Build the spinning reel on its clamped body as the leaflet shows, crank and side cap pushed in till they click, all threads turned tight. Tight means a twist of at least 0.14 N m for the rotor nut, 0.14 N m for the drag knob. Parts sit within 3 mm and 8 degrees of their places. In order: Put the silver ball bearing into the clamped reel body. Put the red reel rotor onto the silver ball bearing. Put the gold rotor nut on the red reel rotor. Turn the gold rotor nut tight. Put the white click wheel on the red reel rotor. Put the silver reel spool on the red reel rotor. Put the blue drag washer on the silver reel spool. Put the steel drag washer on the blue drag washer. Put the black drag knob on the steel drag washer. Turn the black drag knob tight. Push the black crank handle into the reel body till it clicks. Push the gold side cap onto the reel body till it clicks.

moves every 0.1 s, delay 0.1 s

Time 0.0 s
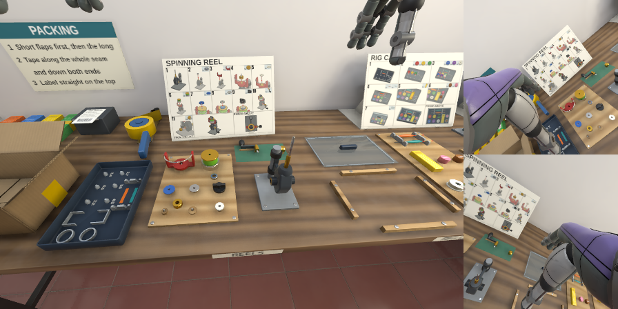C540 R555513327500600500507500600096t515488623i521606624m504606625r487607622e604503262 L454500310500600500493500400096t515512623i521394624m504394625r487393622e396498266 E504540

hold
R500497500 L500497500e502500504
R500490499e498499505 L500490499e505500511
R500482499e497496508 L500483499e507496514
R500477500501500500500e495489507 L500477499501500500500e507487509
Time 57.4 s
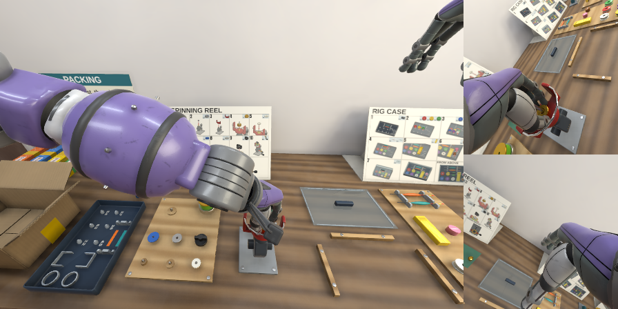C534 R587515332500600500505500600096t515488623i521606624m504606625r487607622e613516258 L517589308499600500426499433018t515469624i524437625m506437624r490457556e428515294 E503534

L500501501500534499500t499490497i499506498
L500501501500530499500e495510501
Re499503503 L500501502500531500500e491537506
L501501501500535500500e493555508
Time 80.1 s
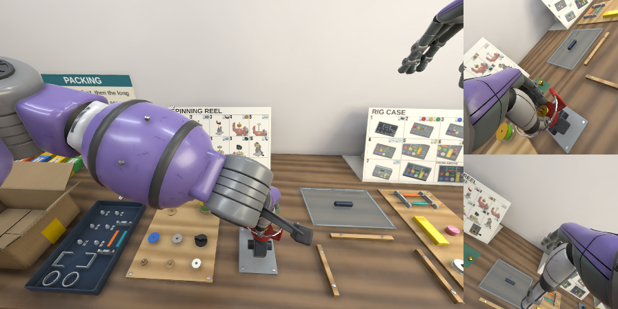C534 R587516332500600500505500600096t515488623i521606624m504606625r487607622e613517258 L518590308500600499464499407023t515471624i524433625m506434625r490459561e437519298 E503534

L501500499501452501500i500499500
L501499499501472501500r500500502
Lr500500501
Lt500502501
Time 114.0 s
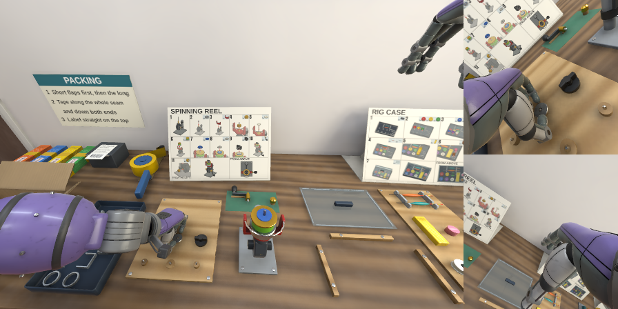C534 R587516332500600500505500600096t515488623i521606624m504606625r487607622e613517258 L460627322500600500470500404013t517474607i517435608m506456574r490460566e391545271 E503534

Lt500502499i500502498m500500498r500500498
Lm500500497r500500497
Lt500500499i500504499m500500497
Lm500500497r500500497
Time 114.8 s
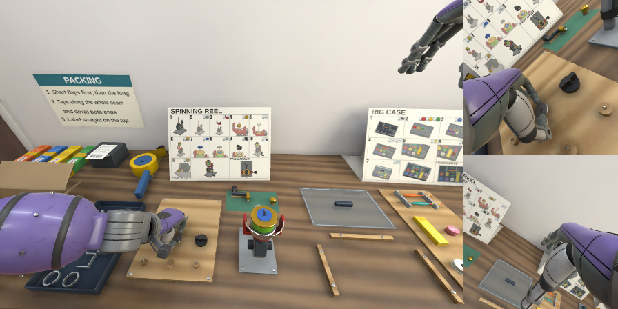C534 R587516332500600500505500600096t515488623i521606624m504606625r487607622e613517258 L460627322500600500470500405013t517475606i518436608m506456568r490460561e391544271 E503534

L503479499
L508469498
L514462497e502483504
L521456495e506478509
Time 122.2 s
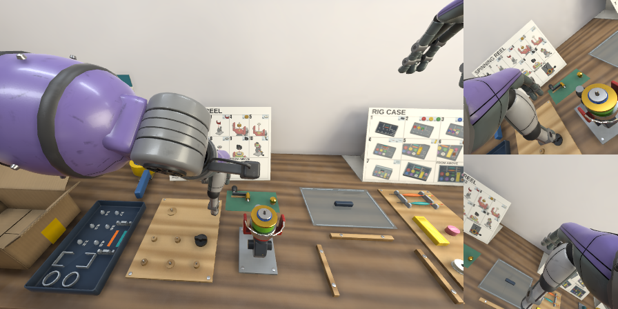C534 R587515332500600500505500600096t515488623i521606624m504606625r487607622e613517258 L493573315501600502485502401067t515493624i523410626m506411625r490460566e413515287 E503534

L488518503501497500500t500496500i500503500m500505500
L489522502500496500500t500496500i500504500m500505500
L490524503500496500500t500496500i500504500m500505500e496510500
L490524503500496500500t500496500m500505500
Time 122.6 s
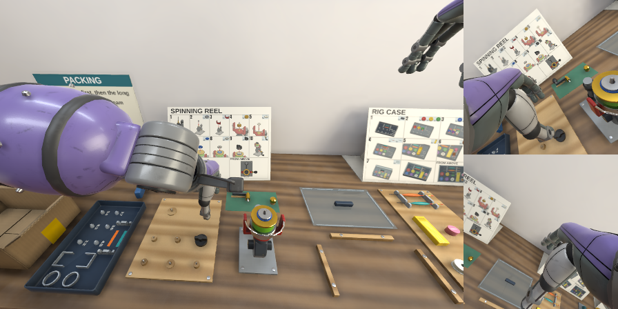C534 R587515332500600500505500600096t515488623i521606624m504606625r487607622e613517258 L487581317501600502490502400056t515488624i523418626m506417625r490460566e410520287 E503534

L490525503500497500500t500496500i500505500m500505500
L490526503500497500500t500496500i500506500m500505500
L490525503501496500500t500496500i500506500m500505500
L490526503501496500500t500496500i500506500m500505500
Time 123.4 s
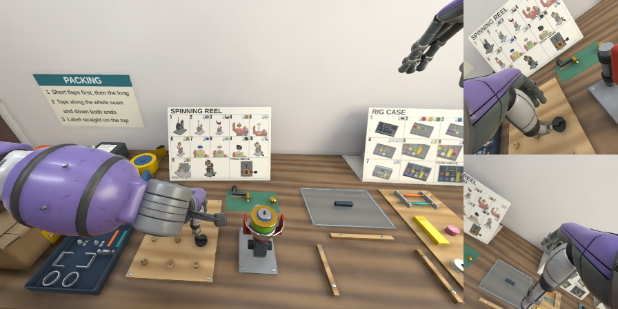C534 R587515332500600500505500600096t515488623i521606624m504606625r487607622e613517258 L479604319500600503501503400034t515479624i523431626m506430625r490460566e407533286 E503534

L500515500i500502499
Lt500495499i500503499m500503499r500500498
Lt500499500i500501500m500501500r500500501
Li500499500m501500500r500500501
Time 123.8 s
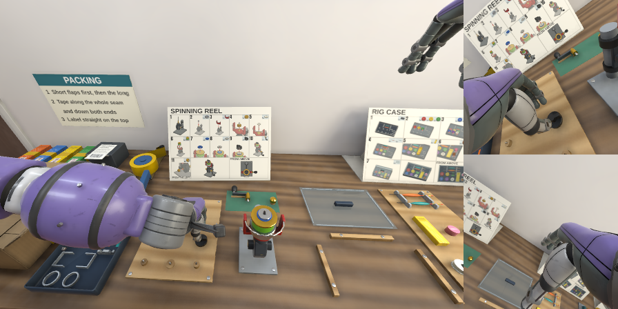C534 R587516332500600500505500600096t515488623i521606624m504606625r487607622e613517258 L478611319500600502502502400026t515474624i523434625m506433625r490460565e407538287 E503534

L499501500
L499507500501498500500m500499500
L499515500501497501500
L500519500500498501500e507510504
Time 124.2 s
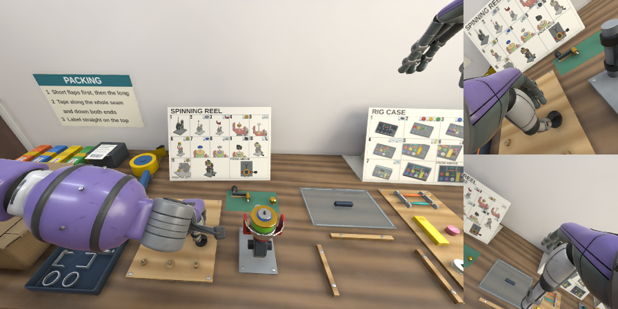C534 R587516332500600500505500600096t515488623i521606624m504606625r487607622e613517258 L478613319500600503504503400027t515475624i523433625m506432625r490460566e408539287 E503534

L500519501500499500500e506509503
L500515501
L500510500
L500505500
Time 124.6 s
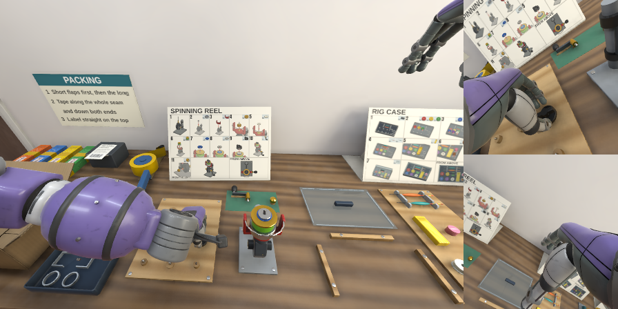C534 R587515332500600500505500600096t515488623i521606624m504606625r487607622e613516258 L478620320500600503505503400027t515475624i523433625m506432625r490460566e410543288 E503534

hold
hold
Lt500497500i500502500m500502500
Lt500495500i500504500m500504500
Lt500495500m500504500
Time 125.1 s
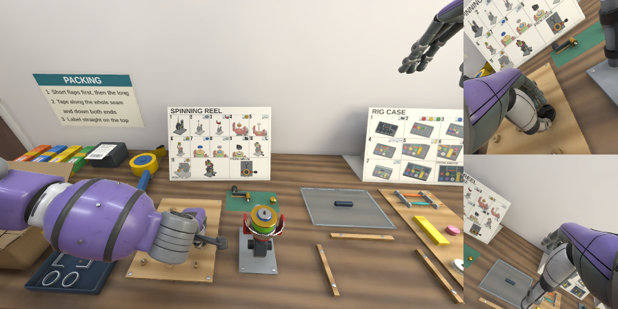C534 R587515332500600500505500600096t515488623i521606624m504606625r487607622e613516258 L478621319500600503505503400025t515473624i523433625m506433625r490460566e410544288 E503534

Lt500495500i500504500m500505500
Lt500496500i500504500m500505500
Lt500496500i500504500
Lt500496500i500504500m500505500
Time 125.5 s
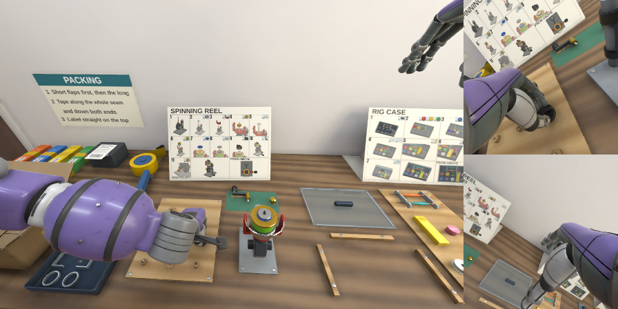C534 R587515332500600500505500600096t515488623i521606624m504606625r487607622e613516258 L478621319500600503505503400014t515468624i523438625m506439625r490460566e410543288 E503534

Lt500496500i500504500m500505500
Lt500495500i500504500m500505500
Lt500501500i500505500m500499500
Lt500496498i500501499m500501499r500500499
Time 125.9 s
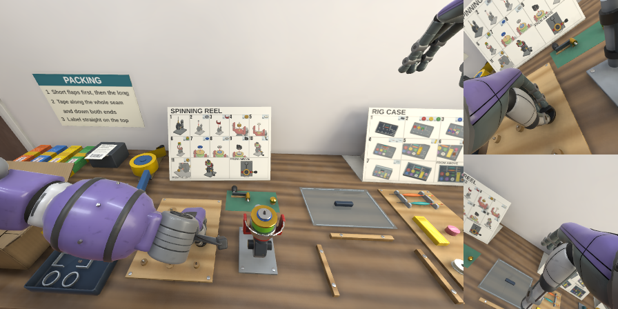C534 R587515332500600500505500600096t515488623i521606624m504606625r487607622e613516258 L478621320500600503505503400008t515466625i524442626m506443626r490460566e410543288 E503534

Lt500491497i499502499m500504498r500500497
Lt501490497
Lt501493498m500503499r500500497
Li500503499r500500497
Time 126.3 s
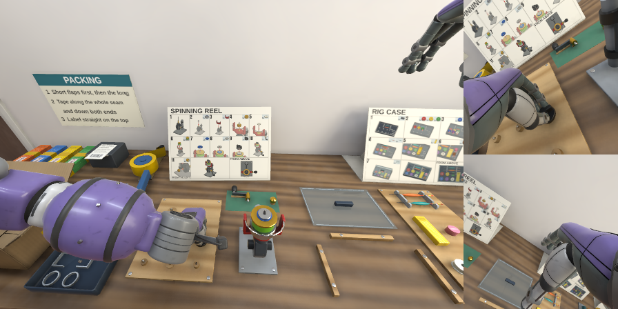C534 R587515332500600500505500600096t515488623i521606624m504606625r487607622e613516258 L478621319500600503505503400007t515464624i523441626m506443625r490460564e410543288 E503534

hold
Lr500500497
L500499500i499504499
L500494500r500499498
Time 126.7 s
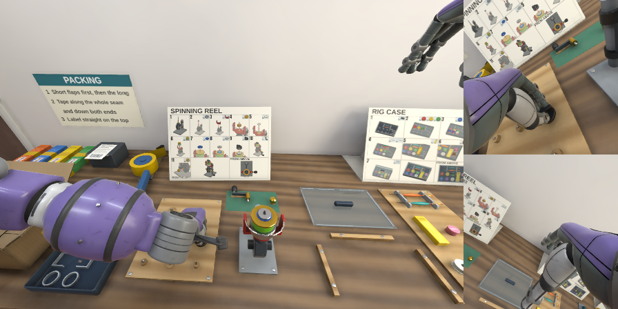C534 R587515332500600500505500600096t515488623i521606624m504606625r487607622e613516258 L478621319500600503505503400007t516464624i524441625m506443625r490460560e410543288 E503534

L500486500500499500500t500493498r500499498
L502477499500498500500
L504468498500496500500r500499498e503481503
L508459498500493500500i500504498m500503498e509476506
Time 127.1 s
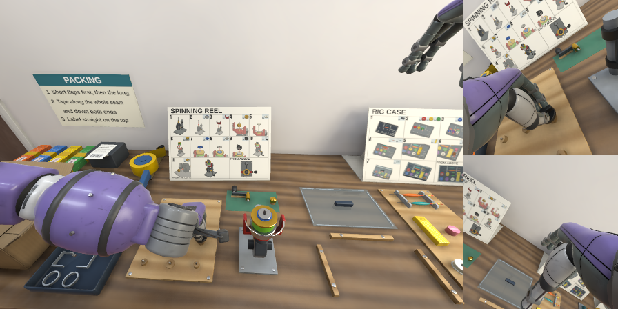C534 R587515332500600500505500600096t515488623i521606624m504606625r487607622e613516258 L479611319500600504509504400007t516464624i523442626m506443625r490458558e410538288 E503534

L511454497500490501500t500492498e513477508
L513451497500488501500m500504498r500499499e519475510
L513451496499487500500e521474509
L513450496499488500500i499504499e522474507
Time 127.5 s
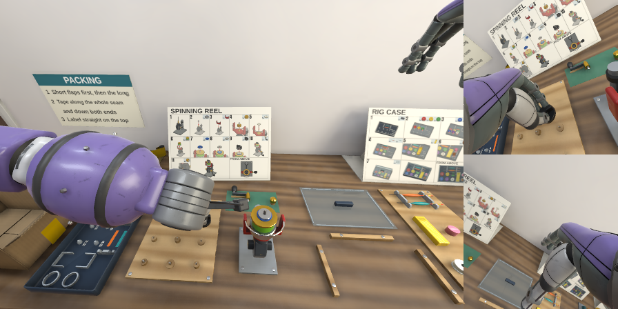C534 R587515332500600500505500600096t515488623i521606624m504606625r487607622e613516258 L483593318499600504523504403007t516464624i524442625m507443625r490457557e414530291 E503534

L514451497500488500500e523470506
L520456495500486500500e533459504
L528461493500485500500e545449501
L537475489499484501500e556454499
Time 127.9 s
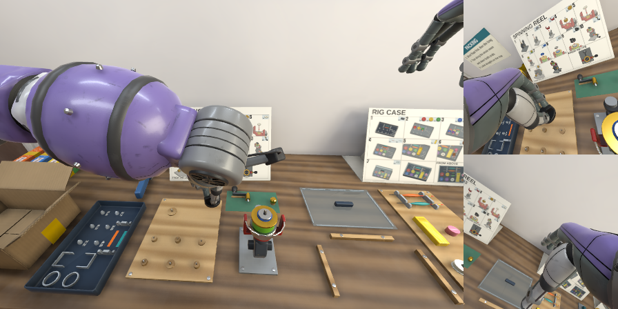C534 R587515332500600500505500600096t515488623i521606624m504606625r487607622e613516258 L492571315499600503545503411007t516464624i524442625m507443625r490457556e430510293 E503534

L544485487500484501500e564460496
L545498486500485500500e564481497
L543502487500487500500e556497499
L534503490500492500500e541503499
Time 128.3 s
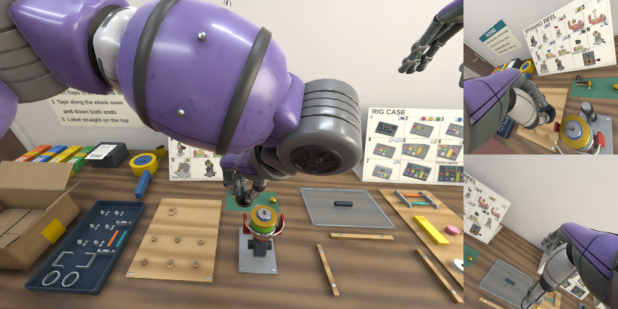C534 R587516332500600500505500600096t515488623i521606624m504606625r487607622e613516258 L509568310497600503562504422007t516464624i524442625m507443625r490457556e451500292 E503534

L524503493500496499500
L511502497
hold
L500500500
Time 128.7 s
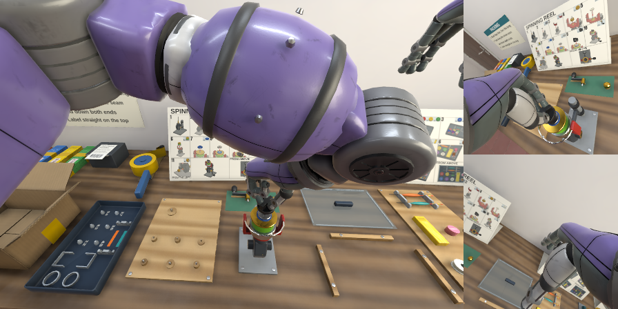C534 R587516332500600500505500600096t515488623i521606624m504606625r487607622e613517258 L518569308498600502567503426007t516464624i524442625m507443625r490457556e464502292 E503534

hold
L500501500
L500504500
L500507500500500499500
L500507500
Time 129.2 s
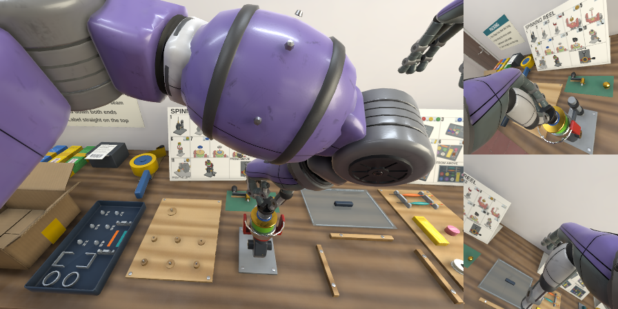C534 R587516332500600500505500600096t515488623i521606624m504606625r487607622e613517258 L518571308498600502566503425007t516464624i524442625m507443625r490457556e464503293 E503534

L500506500
L500505500
L500505500
hold
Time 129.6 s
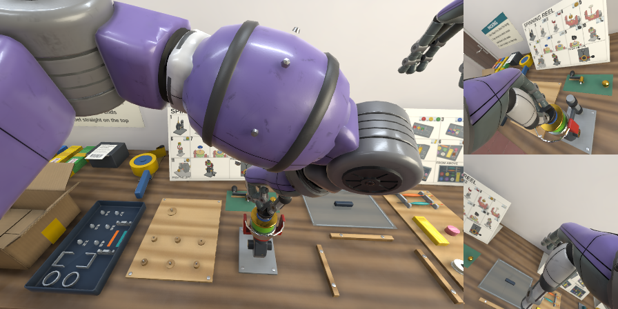C534 R587516332500600500505500600096t515488623i521606624m504606625r487607622e613517258 L518573308499600502566503425007t516464624i524442625m507443625r490457556e464504293 E503534

hold
L500501501499523500500
L500501501497547499500e461496502
L500501501498554499500i499505498m499502499
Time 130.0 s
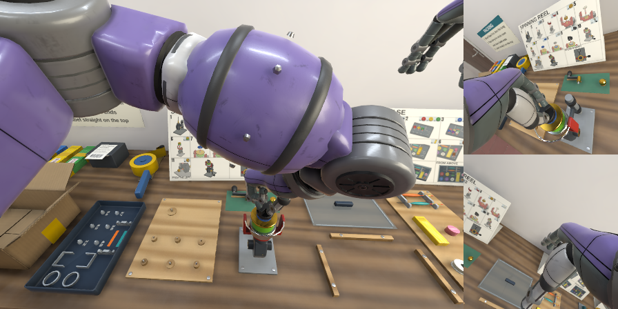C534 R587516332500600500505500600096t515488623i521606624m504606625r487607622e613517258 L517574308499600502555502417007t515464624i524442625m507443625r490457556e461504294 E503534

L500501501499555500500
L500501500500556500500e445510498
L500501500500556500500
L500501500500553500500e453513493
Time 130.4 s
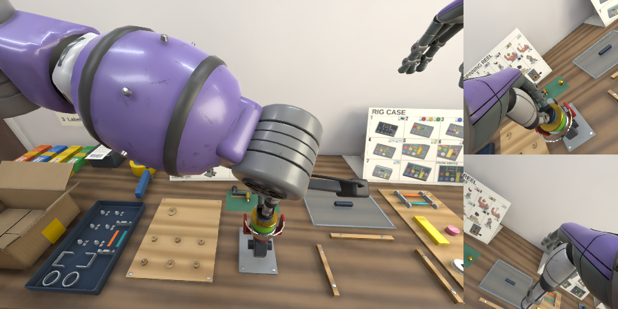C534 R587516332500600500505500600096t515488623i521606624m504606625r487607622e613517258 L517574308500600500477500403007t515465624i523442625m506444624r490457556e439505294 E503534

L500501500500549499500i500504499m500502500e464507491
L500500500500533499500t500497499i500502500m500501500
L500500501500514499500t500501500i500499500m500500499
Lt500501500m500499500
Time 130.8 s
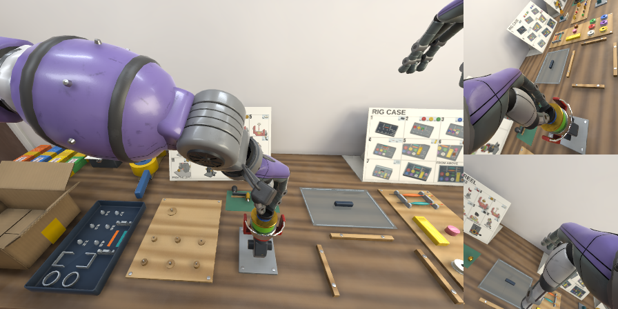C534 R587515332500600500505500600096t515488623i521606624m504606625r487607622e613517258 L517573308500600501421500439007t515465624i524441625m506443625r490457556e424509290 E503534

Lt500501500i500498500m500498500
Lt500502500i500497500m500497500
Lt500504500i500496500m500495500
Lt500510499i500490500m500490500r500502504
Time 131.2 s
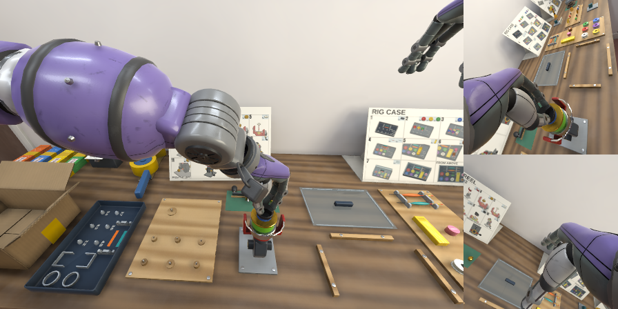C534 R587516332500600500505500600096t515488623i521606624m504606625r487607622e613517258 L517574308500600501419501441012t515467625i523439625m506441624r490457556e423509290 E503534

Lt500509500i500492500m500490501r500503506
Lt500506500r500503507
Lr500501506
Lm501499500
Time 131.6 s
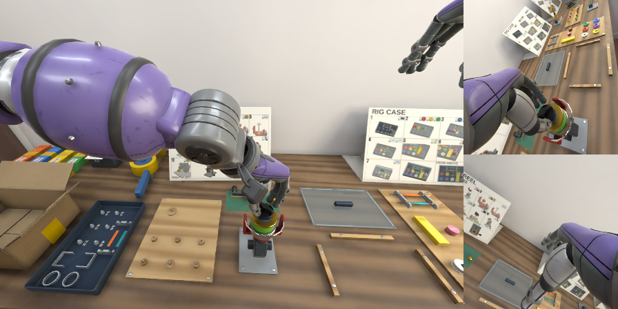C534 R587516332500600500505500600096t515488623i521606624m504606625r487607622e613517258 L517574308500600501419501441031t515476624i523431625m506431625r490460563e423509290 E503534

hold
hold
L500500509500497500500t500501500i500499500m500499500r500500501
L501501519500495500500t500502500i500498500m500498500
L506501520500495500500
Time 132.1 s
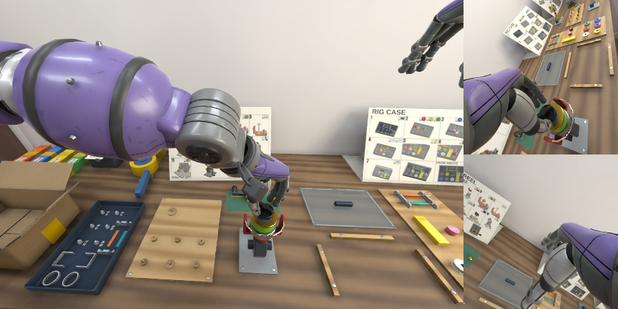C534 R587515332500600500505500600096t515488623i521606624m504606625r487607622e613517258 L517574310500600501420501440031t515476625i523430625m507430625r490460565e424509291 E503534

L511500516500494500500
L515500509500494500500e520496505
L517500503500495500500t501495499
L515500496500495500500t503494499
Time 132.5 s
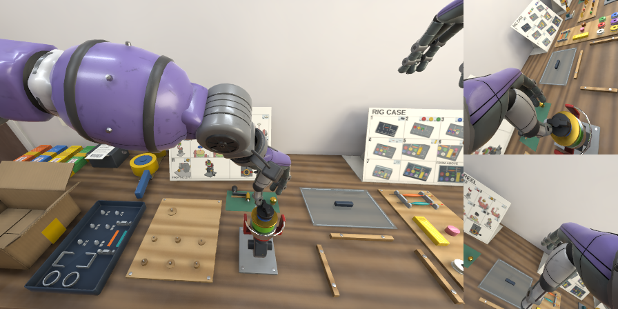C534 R587515332500600500505500600096t515488623i521606624m504606625r487607622e613517258 L521574317500600500425500433040t513483625i523428625m507428625r490460566e429509293 E503534

L512500490501494500500t504493499
L506500485501494500500
L500500483500494500500t505497500
L493501485500494500500t505501501
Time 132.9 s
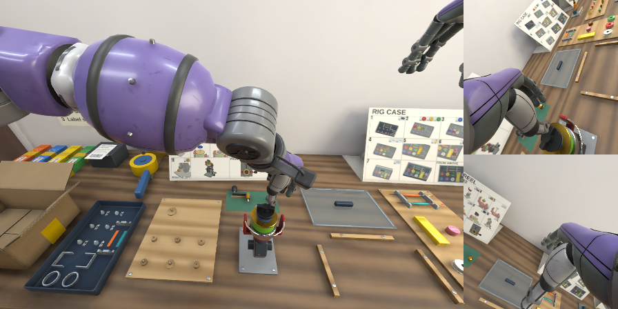C535 R587516332500600500505500600096t515488623i521606624m504606625r487607622e613517258 L526574313500600501431500427031t513474623i523428625m507428625r490460566e435508294 E503534

L487501489500494500500t504504501
L484501496500495500500t502506501
L483500502500495500500t500508501e487497495
L485500509500494500500t497508501e490498496
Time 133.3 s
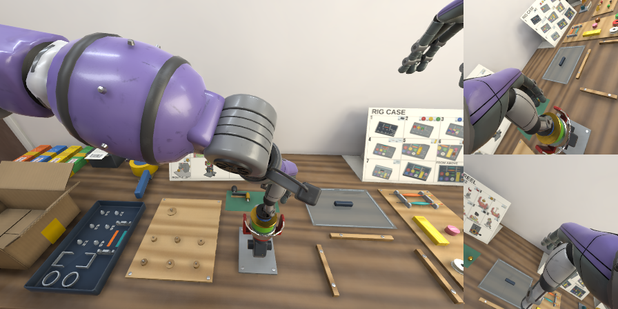C534 R587515332500600500505500600096t515488623i521606624m504606625r487607622e613517258 L521574309500600500438500422029t520473623i523428625m507428625r490460566e432507293 E503534

L489500514500494500500t495507501e493500498
L496501517500494500500t494505501
L503501518500494500500t493501500
L510500513500495500500t494497500
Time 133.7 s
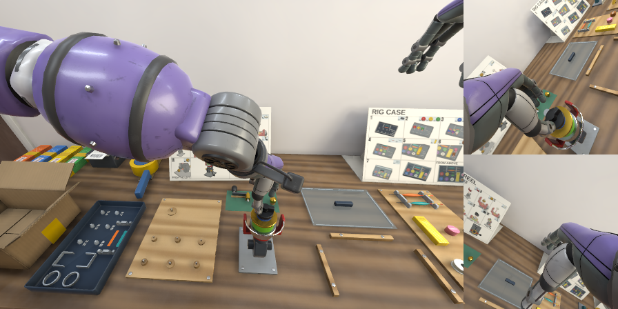C534 R587515332500600500505500600096t515488623i521606624m504606625r487607622e613517258 L517574314500600500445500416040t518483625i523428625m507428625r490460566e430507292 E503534

L515500507500495500500t497493499
L516500501501495500500t500492500
L514500494501495500500t503491499
L510501487500494500500t505493500
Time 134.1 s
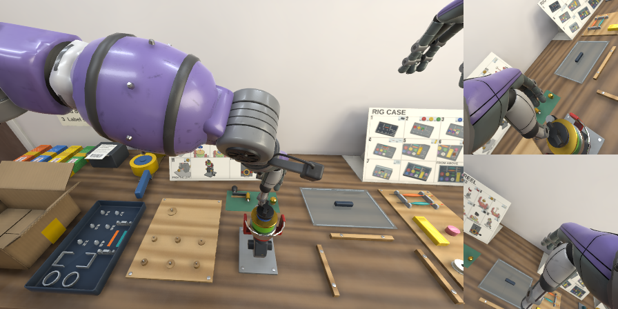C534 R587515332500600500505500600096t515488623i521606624m504606625r487607622e613517258 L522574318500600500452500412039t509482624i523428625m507428625r490460566e436507294 E503534

L505501483500494500500t507495500e511493499
L498500483500494500500t508500501e504493498
L491501485500494500500t507503501e496495498
L485501491500495500500t505507501e491496497
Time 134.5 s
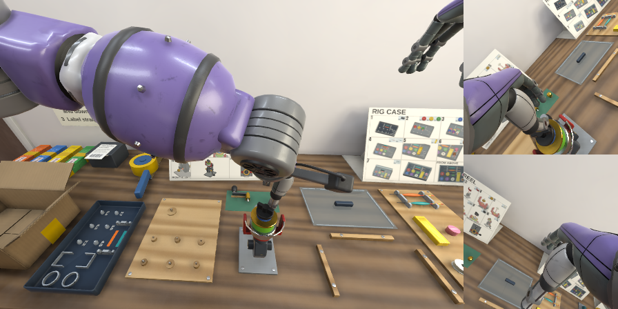C534 R587515332500600500505500600096t515488623i521606624m504606625r487607622e613516258 L523574312500600501461500408027t515471624i523428625m507428625r490460566e440504293 E503534

L482501497500495500500t502508501
L483500505500494500500t499508501
L486500512500494500500t496507501
L492500516500494500500t494505500
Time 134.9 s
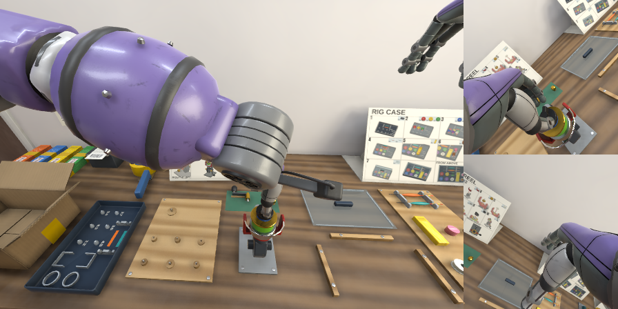C534 R587516332500600500505500600096t515488623i521606624m504606625r487607622e613517258 L517574311500600501468501405033t522477624i523428625m507428625r490460566e436504292 E503534

L499500517500495500500t493501500
L507500515500495500500t494497499
L512500511500494500500t495494499
L515500505500494500500t498492499e521497502
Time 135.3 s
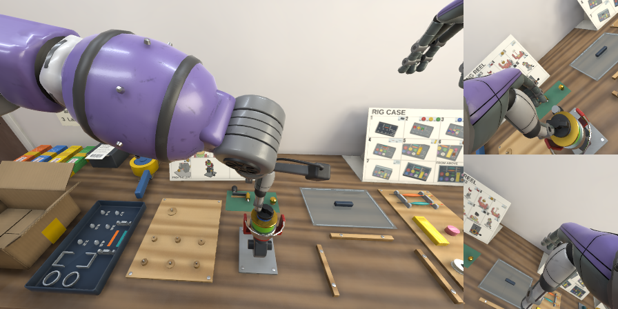C534 R587516332500600500505500600096t515488623i521606624m504606625r487607622e613517258 L516574317500600500476500403043t514486625i523428625m507428625r490460566e437505293 E503534

L516500498500495500500t501491499
L514500490500495500500t505493500
L510500485501494500500t508496500
L502500483501494500500t509500501
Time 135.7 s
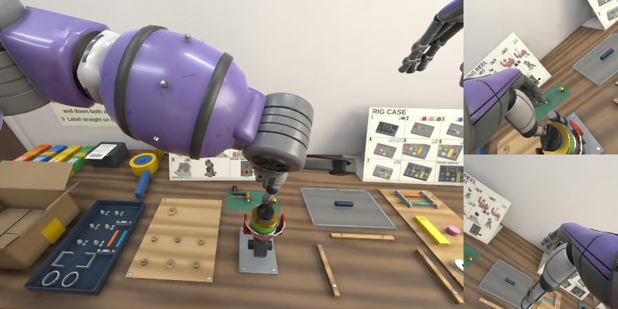C535 R587515332500600500505500600096t515488623i521606624m504606625r487607622e613516258 L522574317499600500484500401032t508475623i523428625m507428625r490460566e445504294 E503534

L495501483500494500500t507504501
L488501488499494500500t504507502
L484501493500495500500t501508502
L482501501500495500500t499508502
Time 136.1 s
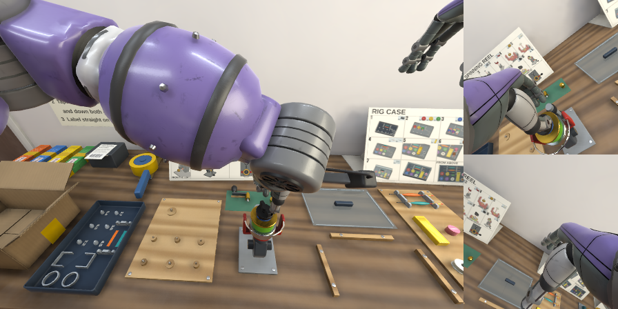C534 R587515332500600500505500600096t515488623i521606624m504606625r487607622e613516258 L520574311500600500493500400029t519472623i523428625m507428625r490460566e446503293 E503534

L484501507500494500500t496507501
L488500513500494500500t494505500e495500499
L494501516500495501500t493501500e499499500
L502501517500495500500t493496499e506501501
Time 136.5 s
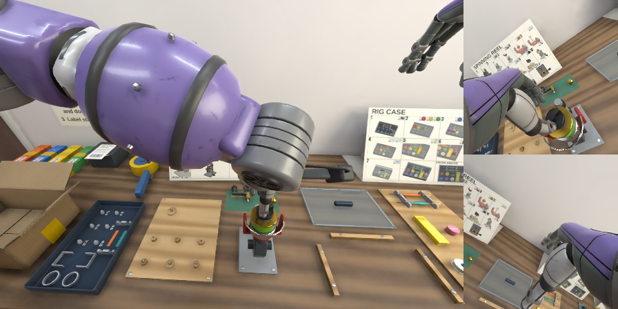C534 R587515332500600500505500600096t515488623i521606624m504606625r487607622e613517258 L514574313500600500502500400041t520484625i523428625m507428625r490460566e442503293 E503534

L508501514500494500500t495493499
L513500509500494500500t499490499
L516500502501494500500t503489499
L515500494501494500500t506492499
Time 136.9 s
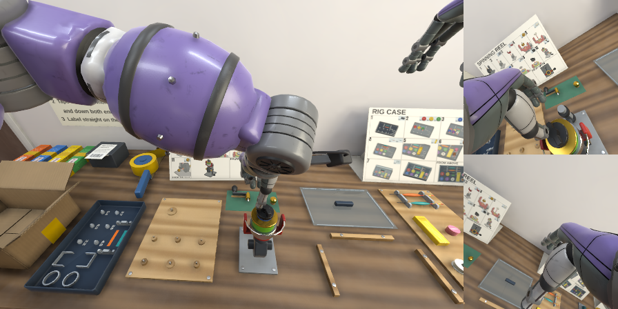C534 R587515332500600500505500600096t515488623i521606624m504606625r487607622e613516258 L516574318500600500510500401039t508482624i523428625m507428625r490460566e447503294 E503534

L513500488500495500500t509496500
L507500485500495499500t509501501
L500501483500494499500t507507502i500498500m500498500
L496501485500495500500t505510502
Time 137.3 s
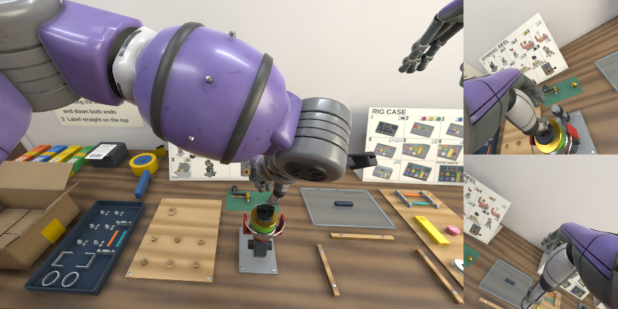C534 R587515332500600500505500600096t515488623i521606624m504606625r487607622e613516258 L520574315500600500519500402027t514470623i523428625m507428625r490460566e453503294 E503534

L495501488500496500500t502511502
L495502490500496500500t499512501i500497500m500497500
L495503492500496500500t497510500
L497506495500496500500t496506500e505498499
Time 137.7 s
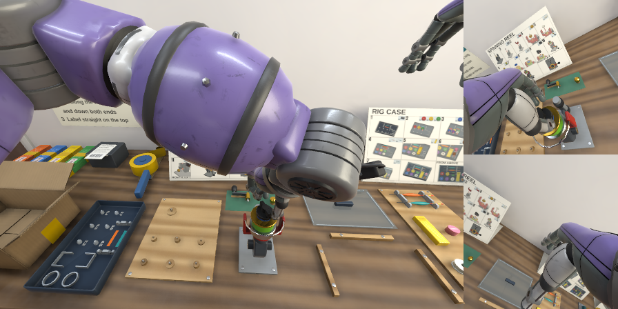C534 R587515332500600500505500600096t515488623i521606624m504606625r487607622e613516258 L518575309500600500526500403040t520481625i523426625m507426625r490460566e454502293 E503534

L500509498500497500500t496499500e506502501
L501506500e504503501
Lt498496500
hold
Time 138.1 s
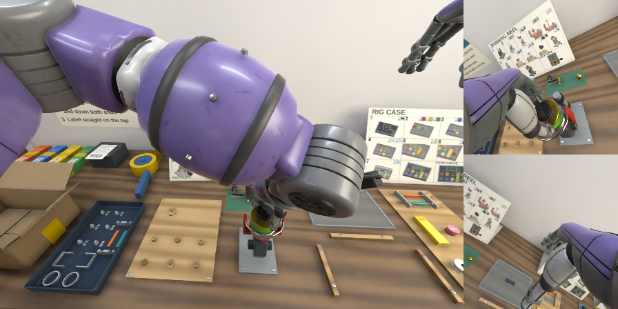C534 R587516332500600500505500600096t515488623i521606624m504606625r487607622e613517258 L518578308500600500530500404045t515484625i524424625m507424625r490460566e455503294 E503534

hold
Lt500496500i500502500m500503500
Lt500491500i500508500m500508500
Lt500488500i500511500m500512500
